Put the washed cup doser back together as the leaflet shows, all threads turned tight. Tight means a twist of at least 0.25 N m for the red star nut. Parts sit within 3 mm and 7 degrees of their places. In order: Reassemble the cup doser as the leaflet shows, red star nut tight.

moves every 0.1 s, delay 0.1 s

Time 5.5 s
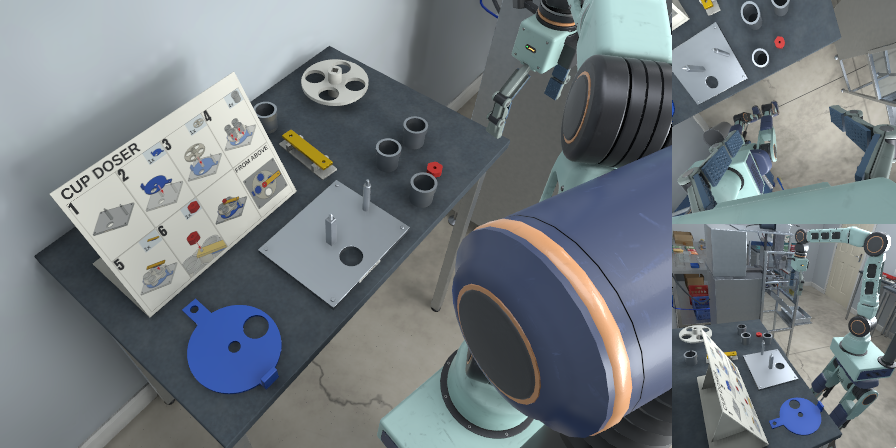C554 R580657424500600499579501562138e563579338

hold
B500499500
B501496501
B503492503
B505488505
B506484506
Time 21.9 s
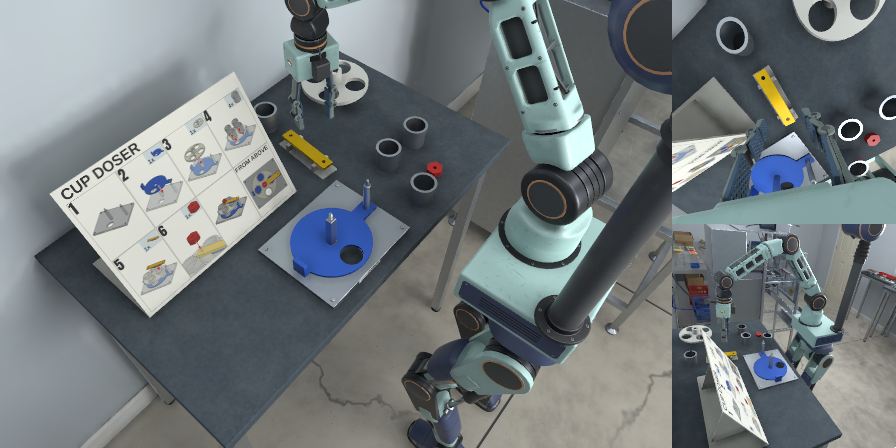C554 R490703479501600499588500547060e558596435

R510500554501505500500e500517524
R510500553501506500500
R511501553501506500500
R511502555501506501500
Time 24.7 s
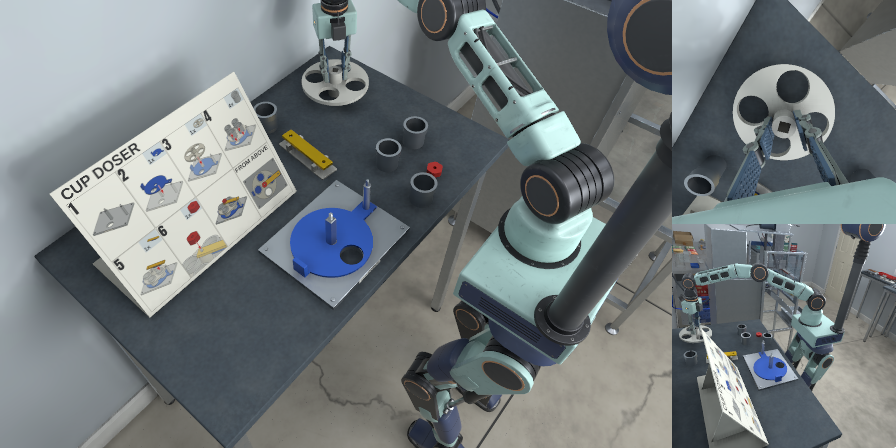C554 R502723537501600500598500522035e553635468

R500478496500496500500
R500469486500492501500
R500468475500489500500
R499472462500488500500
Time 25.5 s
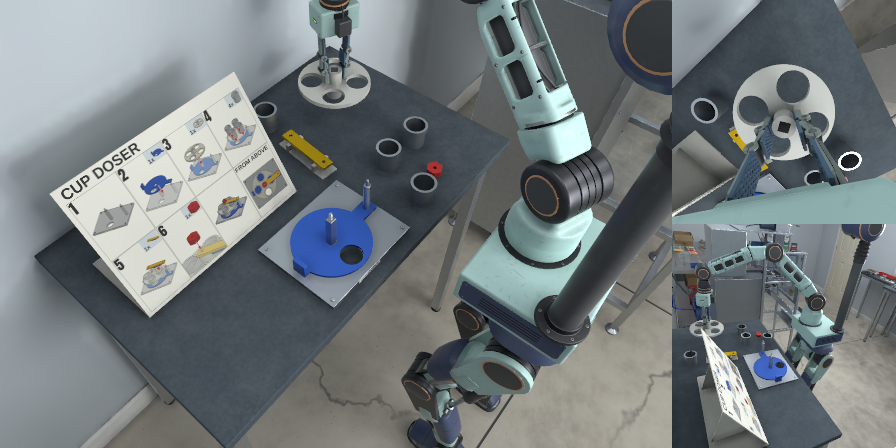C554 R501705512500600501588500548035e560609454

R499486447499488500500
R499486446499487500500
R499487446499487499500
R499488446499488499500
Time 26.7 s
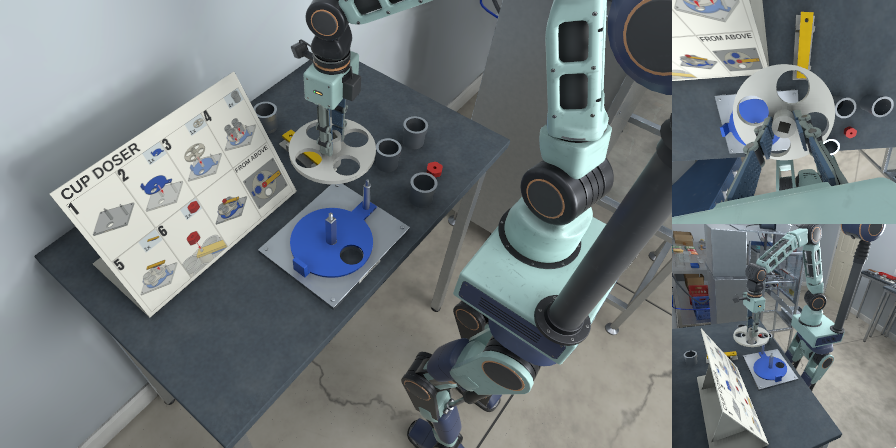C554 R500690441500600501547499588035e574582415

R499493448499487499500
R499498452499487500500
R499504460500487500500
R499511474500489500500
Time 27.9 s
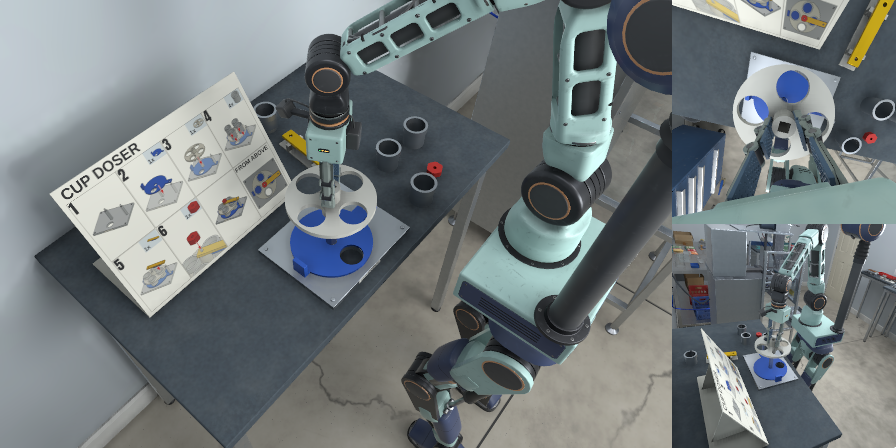C554 R499693414500600501519499598035e576580407

R499512500
R500511499
R501510499
R500508500
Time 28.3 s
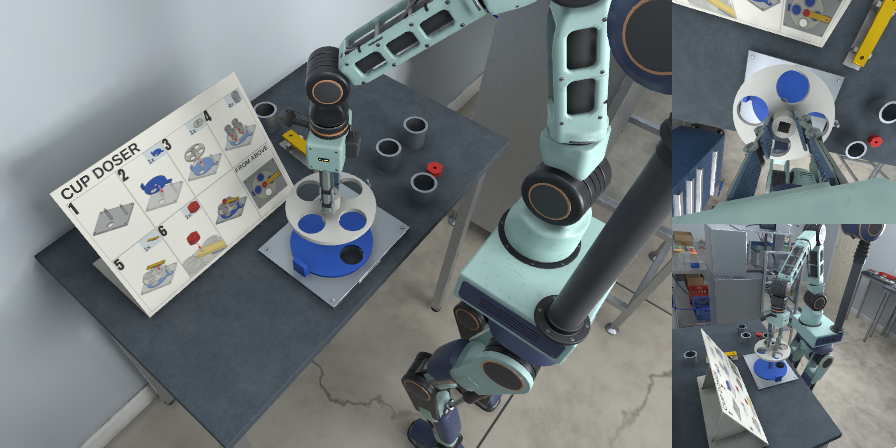C554 R499699414501600500519499598035e573581409

R500504500
hold
hold
R500507500
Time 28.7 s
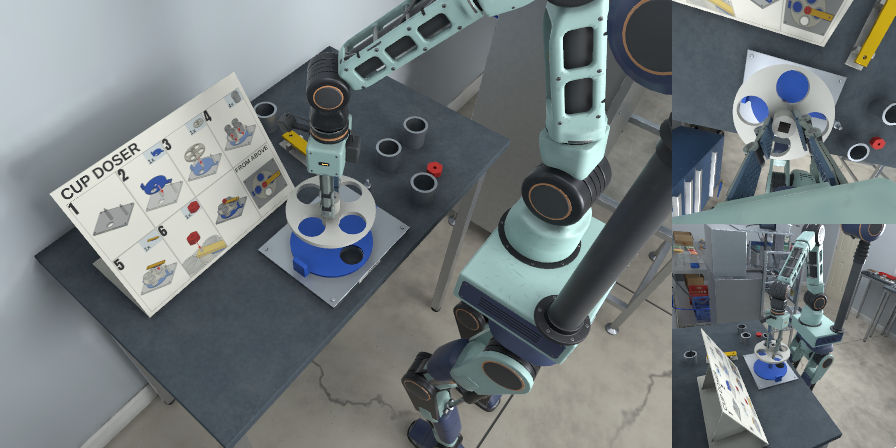C554 R499701414500600501519499598035e572582410

R500515501e491505511
R500523501e487507514
R500525501499500500500e485507512
R500525500
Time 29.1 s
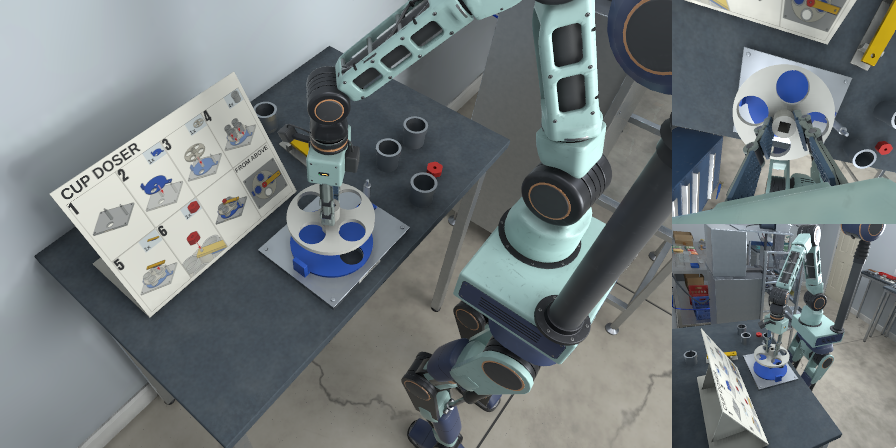C554 R499709414501600500519499598035e568584414

R500521500
R500515500
R500509500
R500505500
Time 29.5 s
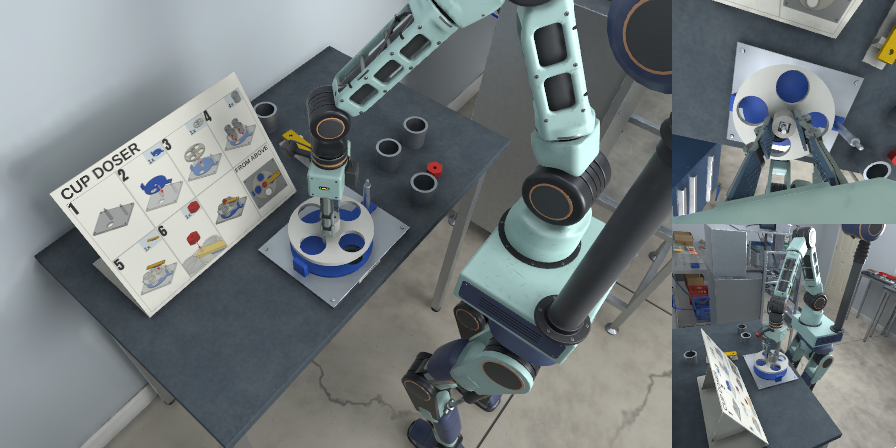C554 R499717414501600500519500598035e563586417

R500503500500500500515
hold
R500500500
R501498500
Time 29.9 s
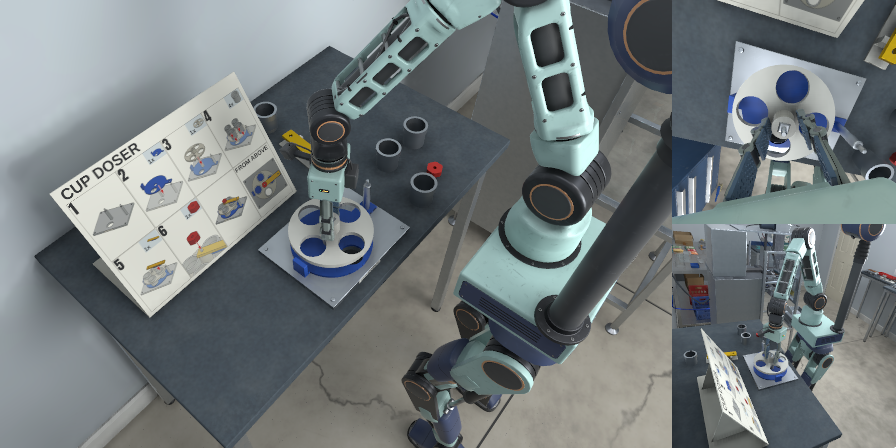C554 R499718414501600500519500598050e561587418

hold
hold
hold
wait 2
R500490500
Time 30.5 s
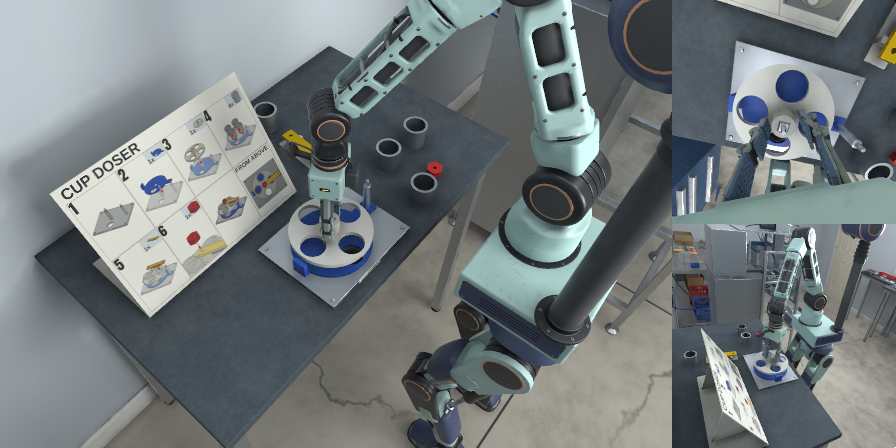C554 R499718414501600500519500598050e562587418

R500478500
R500466500
R501460501500501499533
R505463503500503498500
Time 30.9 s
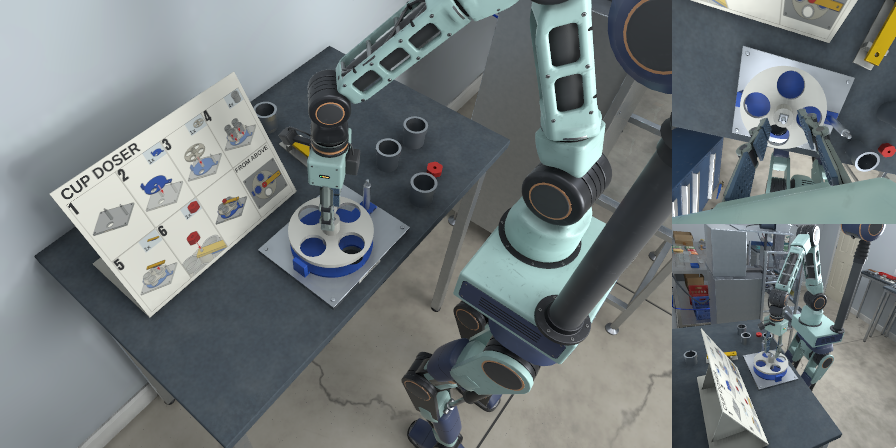C554 R499707414500600500520500598050e567584414

R510472507499505497500
R519486513499507496500
R528496519499509495500
R536503525498510494500
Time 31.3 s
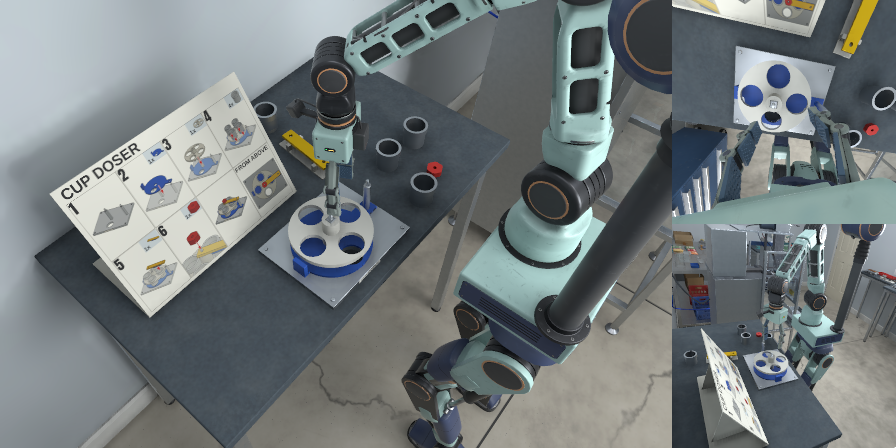C554 R505697418505600499528500596083e575581409

R540507528497511494500
R541511529498511494500
R541514528499511495500
R539517528499510497500
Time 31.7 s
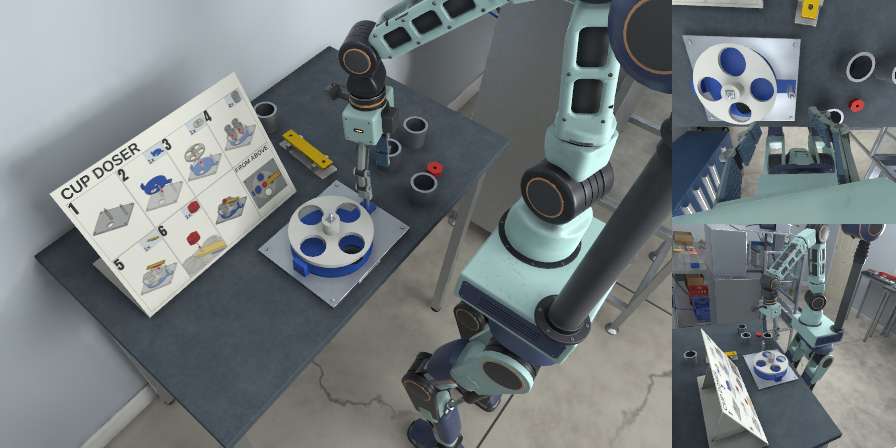C554 R523700430513599494543500590083e580580408

R537518529500510498500
R537517528500511499500
R537513523500511500500
R533511516501509499500
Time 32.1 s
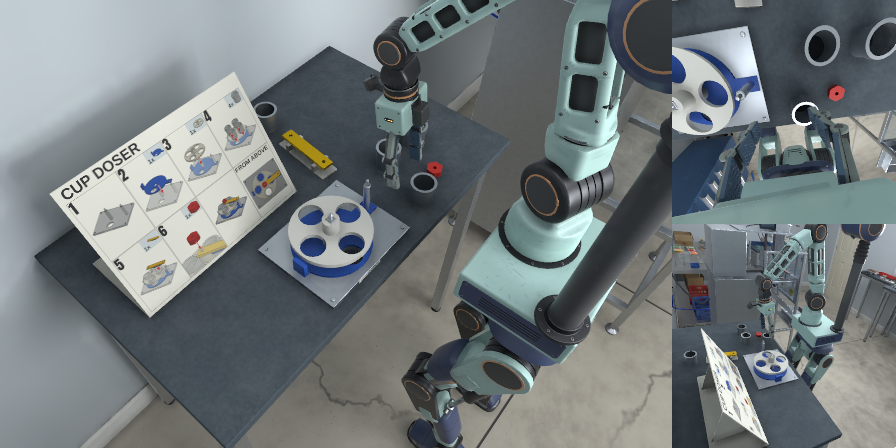C554 R539708442513599490558501582083e583580410

R527511509501507499500
R517514504500506499500
R509516502500504499500
R503511501500502499500
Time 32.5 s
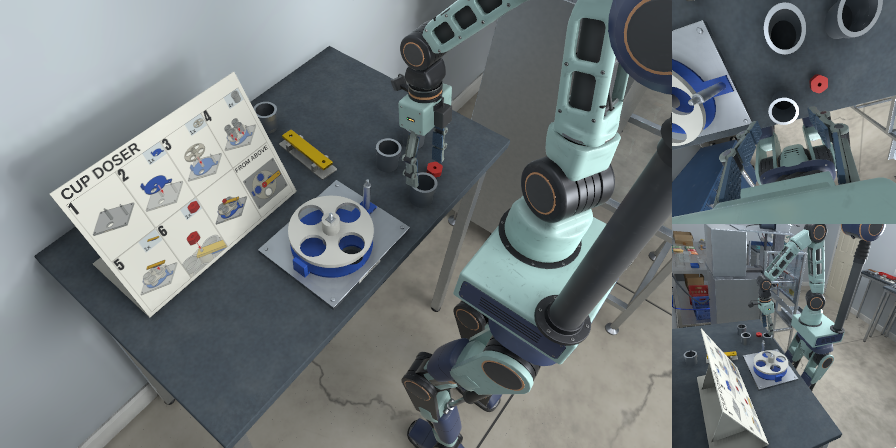C554 R549714445512599488566501575083e585580412

hold
R500500500
hold
R499501500
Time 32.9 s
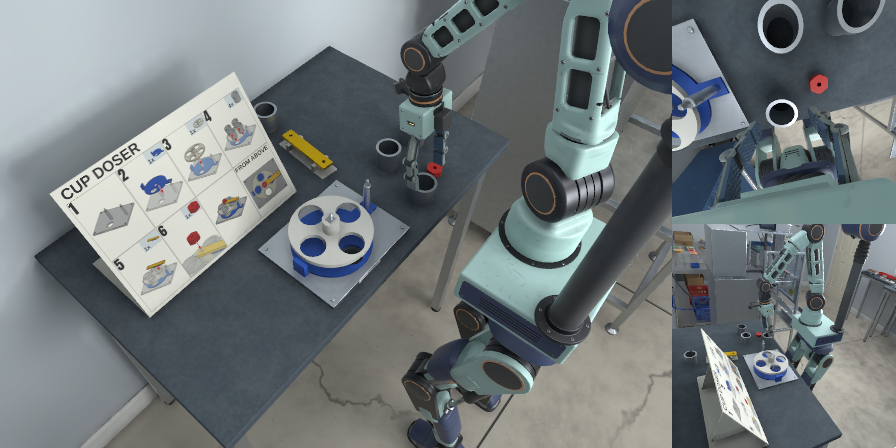C554 R550715446513598488567500574083e583580414

R499506499
R498512499
R499516499
R499515500500500500460
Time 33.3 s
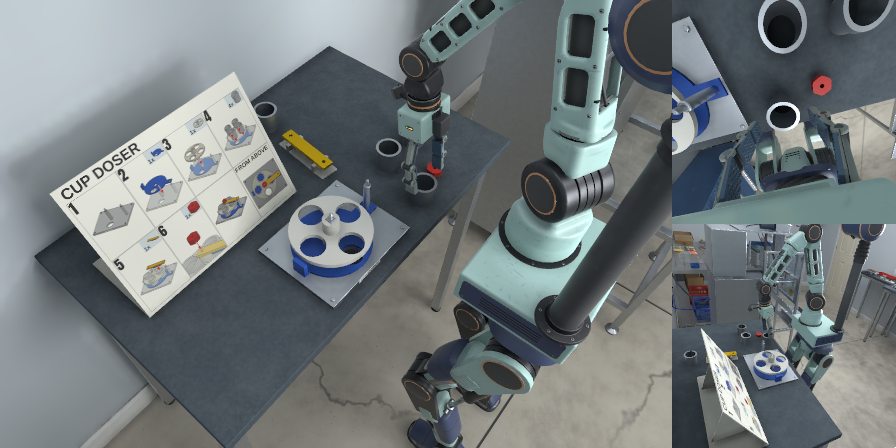C554 R549719445513598488567500574083e582581417

R500510500500500500460
R500505500500500500460
R500502500500500500460
R500500500500500500460
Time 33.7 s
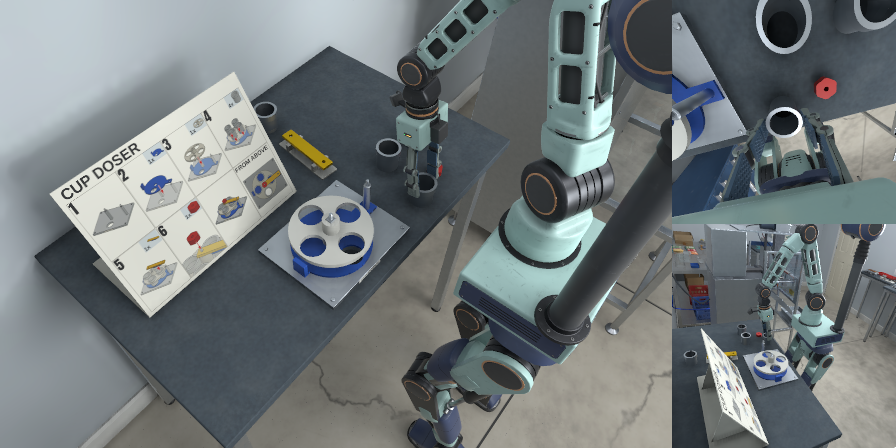C554 R549723445513598488567500574058e580582421

R500500500500500500490
R500500500500500500490
R500500500500500500490
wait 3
R500490500
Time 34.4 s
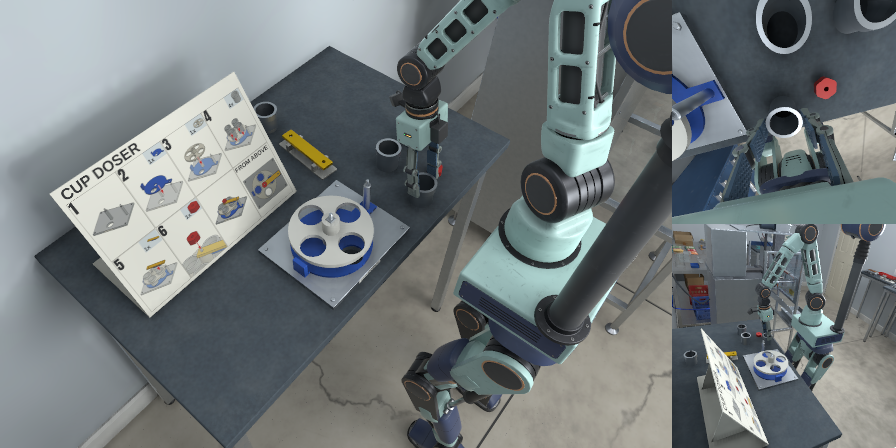C554 R549723445513598488567500574057e580582421

R499479499
R495472495500501500500
R489470489499502499500
R479475480498502498500
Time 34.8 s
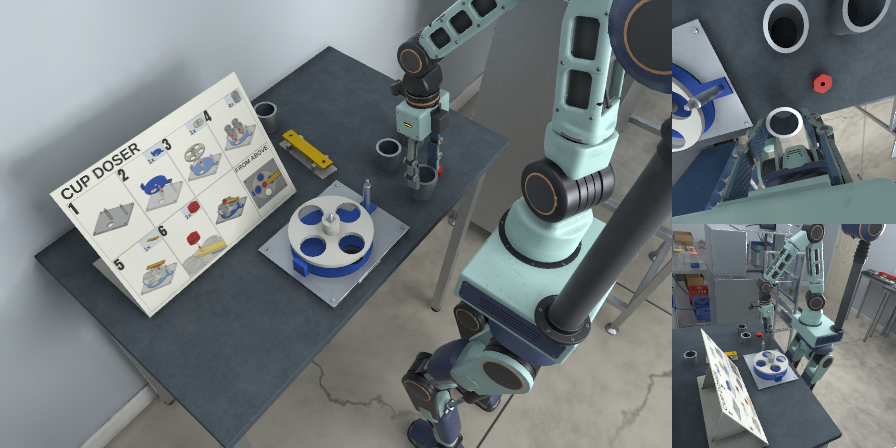C554 R548714444513598488568500574057e583580414

R471481473498502498500
R468484467498502498500
R467483465498503498500
R467483464498503499500
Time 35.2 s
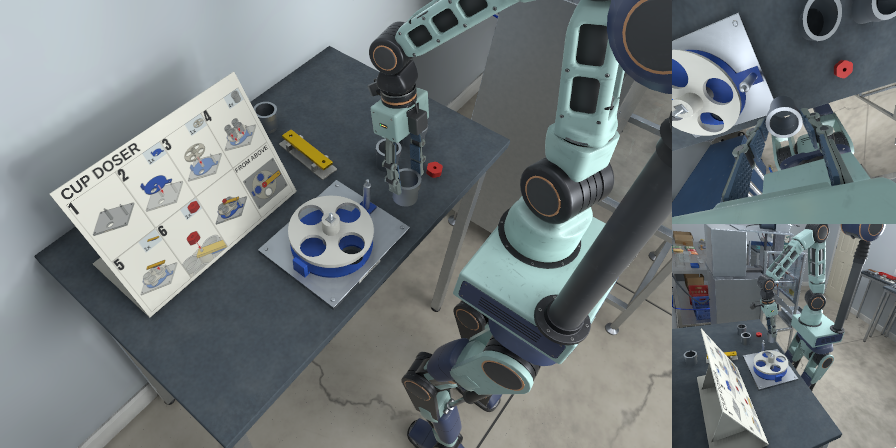C554 R535705431516598485570499572057e582579409

R466483464499502500500
R465483465500503502500
R465484466501503503500
R468487470501502503500
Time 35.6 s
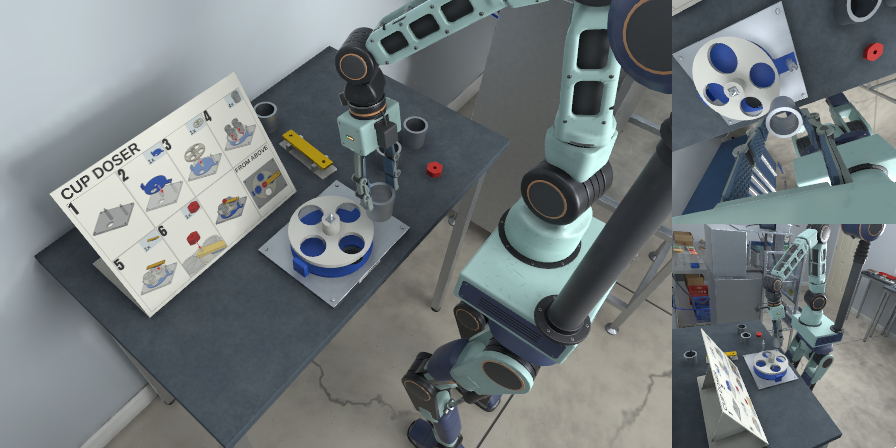C554 R520698416515598485573499568057e580579407

R473492474501502502500e492503504
R481503481501502502500
R488513489501502502500
R494519495
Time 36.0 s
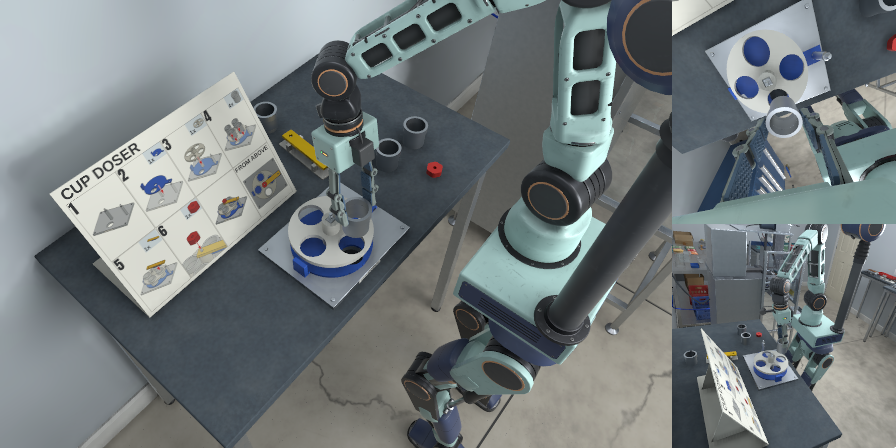C554 R510697406512598487575499566057e576581408

R498519499
R500512500
hold
hold
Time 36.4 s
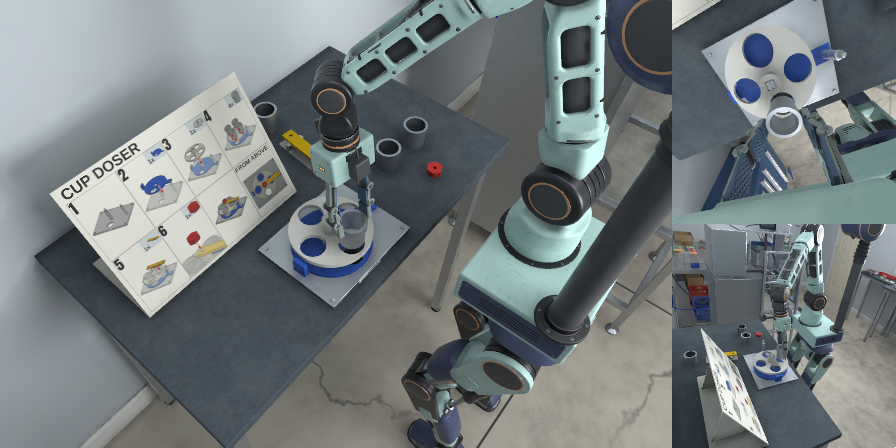C554 R509704405512598487575500566057e571582411

hold
R500504501
R500508501
R500509501
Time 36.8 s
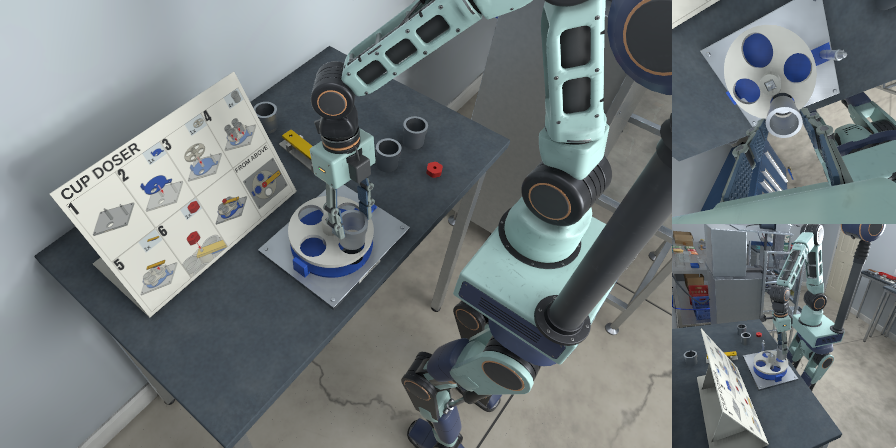C554 R509705405512598487575500566057e571582411

R500508500500501500500
R500507500
R500506500
R500503500
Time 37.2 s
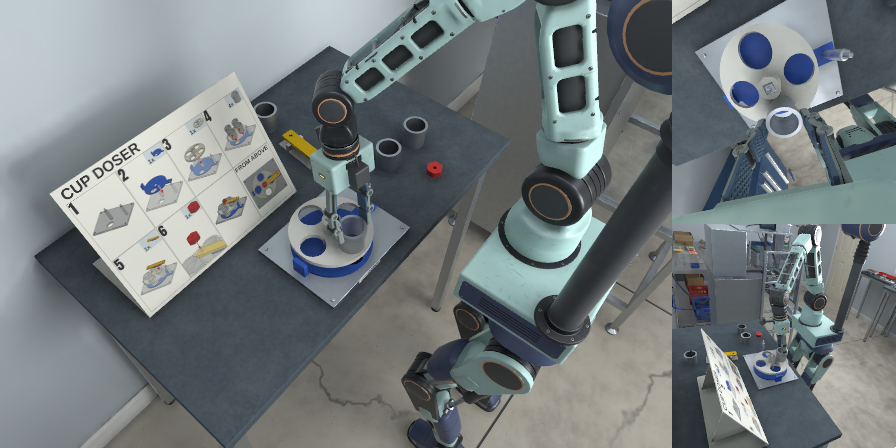C554 R509709405511598487576500565057e569583413

hold
hold
R500506500
R500513500
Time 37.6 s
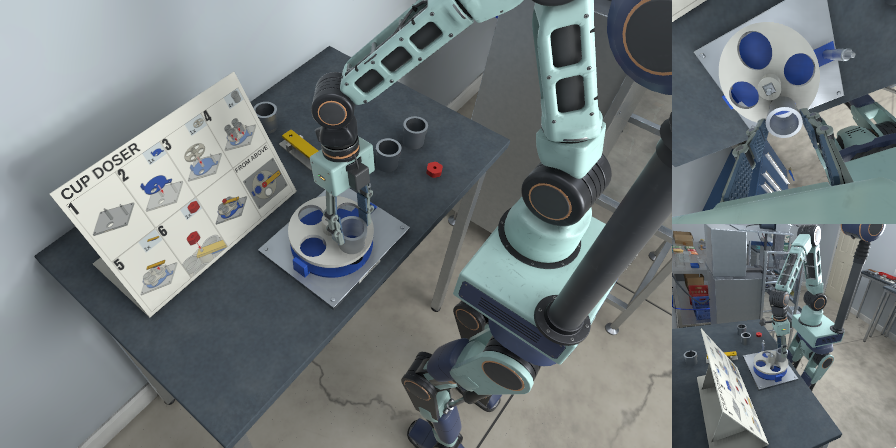C554 R509710405511598487576500565057e568584413

R500516500
R500514500
R500511500
R500508501
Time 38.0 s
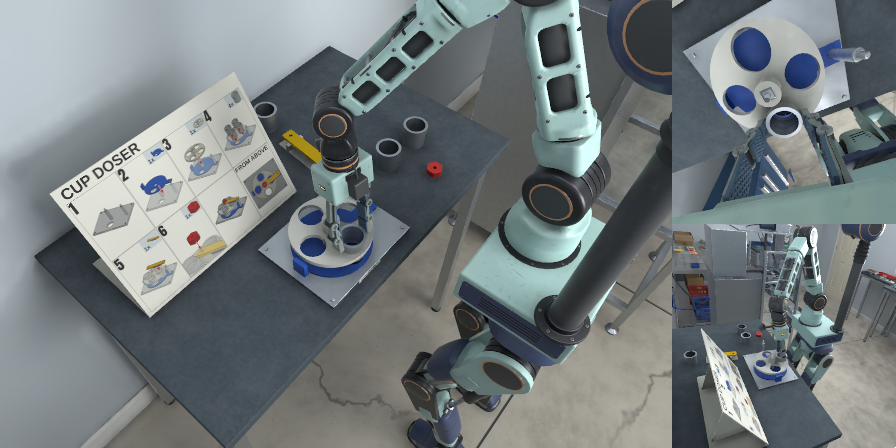C554 R509717405512598487576500565057e564586416

R500505500
R500503500500500500512
R500500500
hold
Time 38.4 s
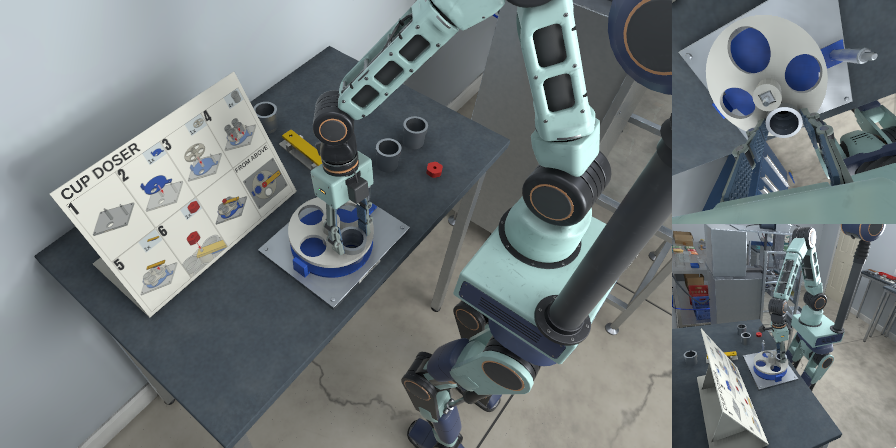C554 R509719405512598487576500565060e562587417

R500499500
hold
hold
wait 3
R500488500
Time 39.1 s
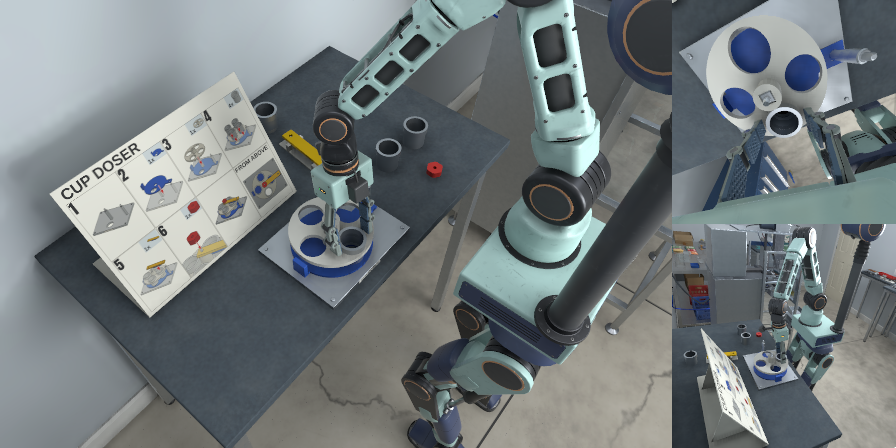C554 R509718405512598487576500565070e563587417

R501476501500500500514
R504468505
R506466512501500501500
R511471526502501502500
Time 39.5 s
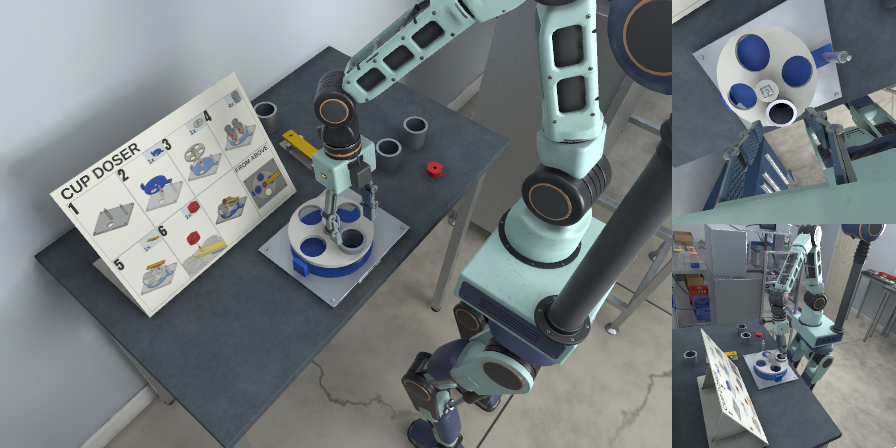C554 R509707407511599487576500565081e569583413

R517480538502501501500
R519488547502501501500
R517493552503501501500
R517497553503501501500
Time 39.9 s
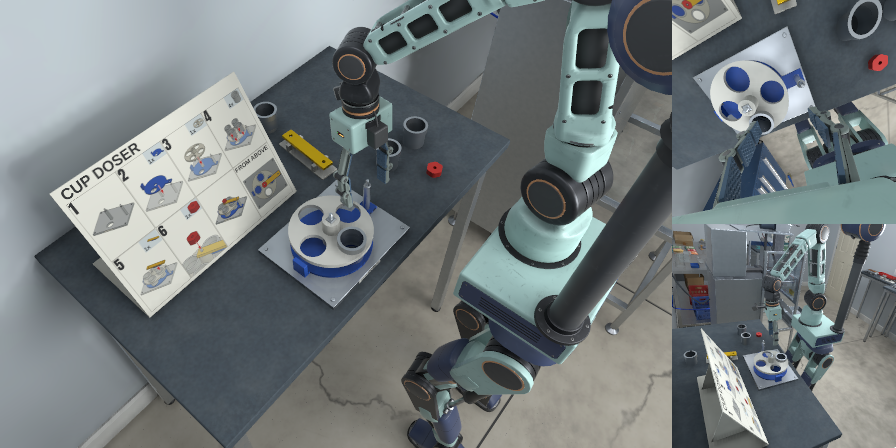C554 R516699424508599490577501564083e579580408

R517500553503501502500
R517504553503501502500
R518508552504501502500
R517513551504501502500
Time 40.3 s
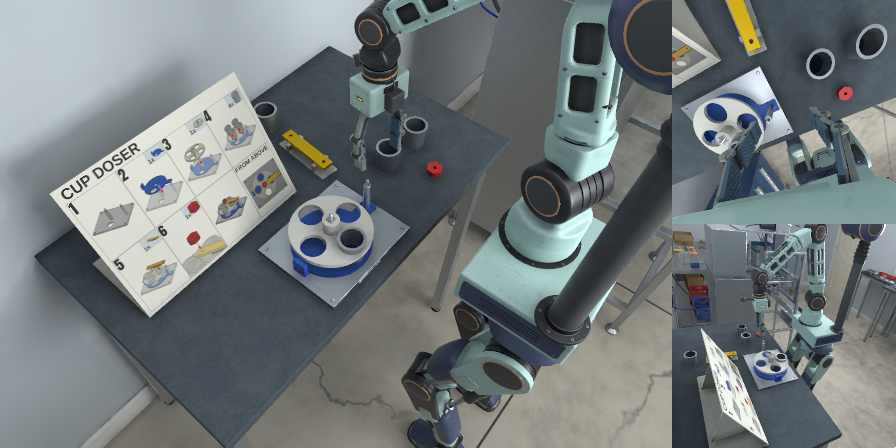C554 R524700447504600493578501563083e581580411

R517517550504501502500
R515521544503501502500e499507527
R512524535503500502500
R507525522503500501500
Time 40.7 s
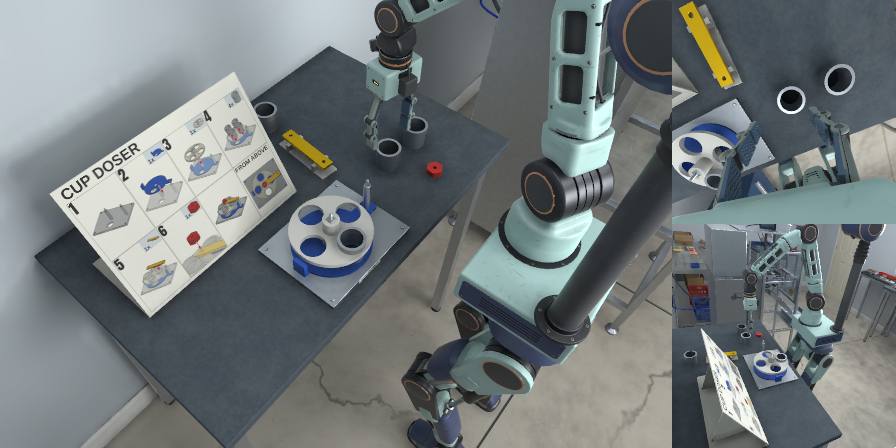C554 R531708468501600497579501562083e581582421

R503523509
R501514502502501500500
R500504500
hold
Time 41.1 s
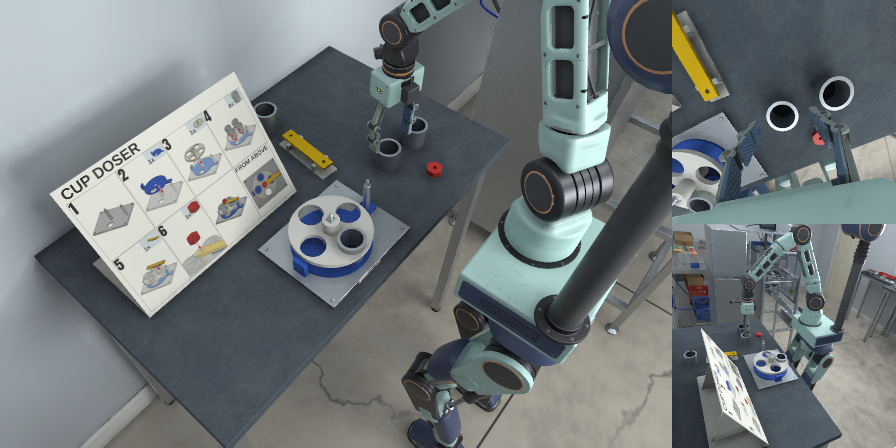C554 R533716472500600500579500561084e579585428

hold
R498506500
R497513499
R498516499
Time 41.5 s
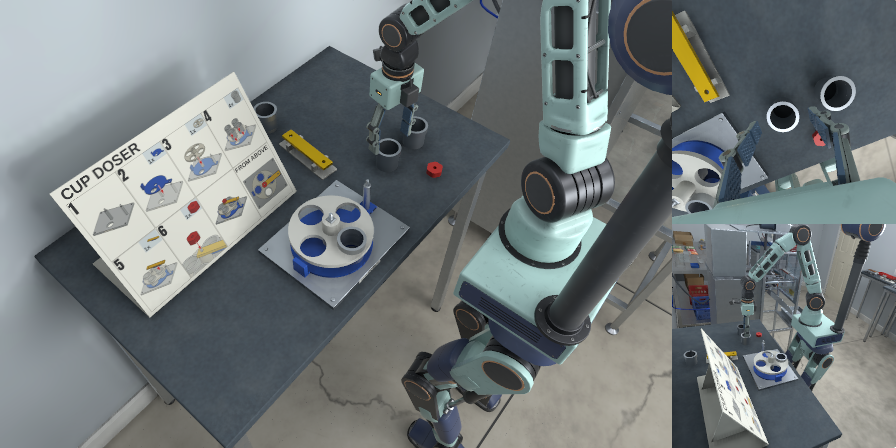C554 R532718472500600500579500561083e579585428

R500515499500500500460
R500511500500500500460
R500506500500499500460
R500502500500500500460
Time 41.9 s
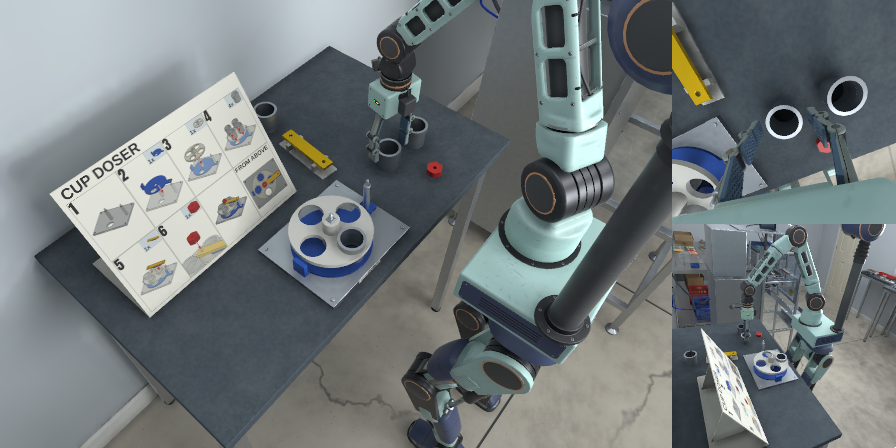C554 R532723472501600500579500561072e576588432

R500500500500500500460
R500500500500500500490
R500500500500500500490
R500500500500500500490
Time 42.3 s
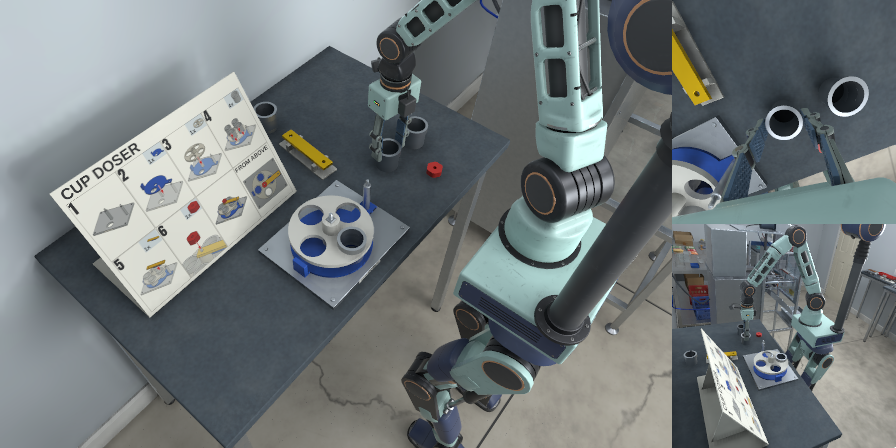C554 R532724472501600500579500562058e576588433

hold
hold
R500488499500499500500
R498476498500496500500
R492467492500492500500
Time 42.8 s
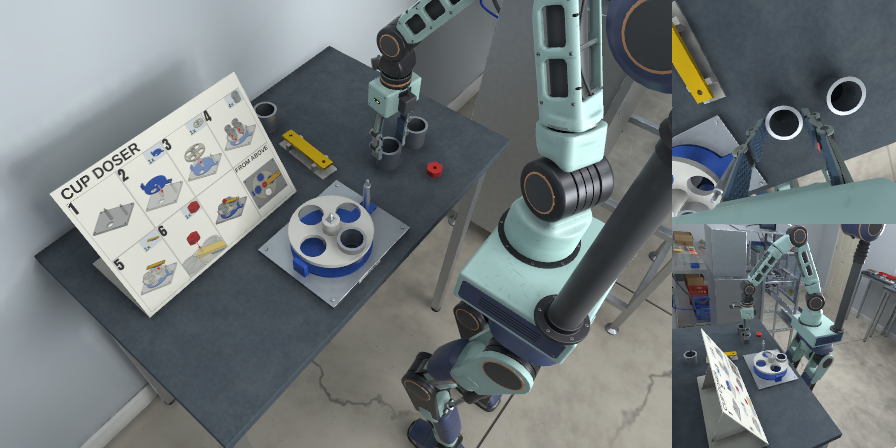C554 R532720471501600500578500563058e577587431

R484464485500488500500
R474466476500485501500
R468471469500484501500
R465475466501484501500
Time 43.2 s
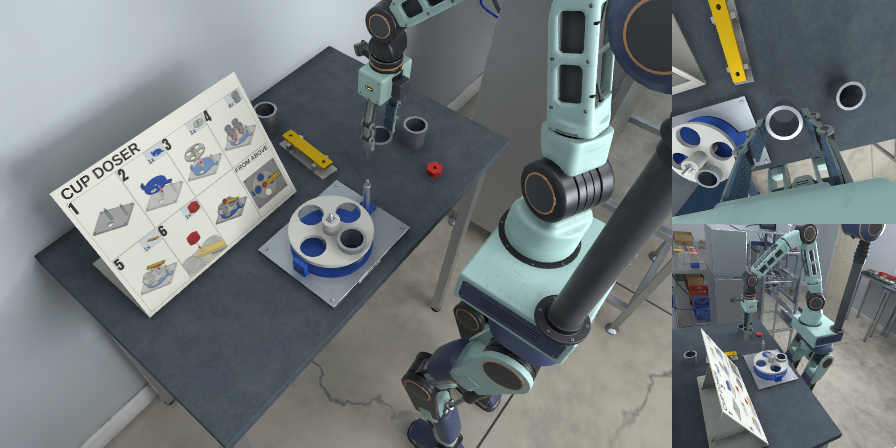C554 R524706463500600500564500576058e580583422

R465476465501484501500
R466478463500484501500
R467479461500484501500
R469483459500484500500
